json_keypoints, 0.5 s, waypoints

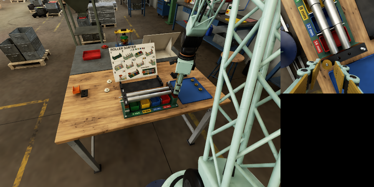R 593 -215 165, 0 0 -100, 86 -52 0, 40. Base. Head -15 45. Camera 58 189 738, 68 -18 -71, -26 -97 0
{"arm": {"points": [593.2, -214.7, 284.5, 567.4, -199.7, 164.5, 618.7, -230.6, 164.5]}, "base": [0.0, 0.0, 0.000], "head": [-0.260, 0.785]}

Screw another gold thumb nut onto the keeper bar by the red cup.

{"arm": {"points": [611.2, -284.0, 298.9, 578.5, -281.6, 178.9, 644.1, -287.1, 179.0]}, "head": [-0.262, 0.785]}
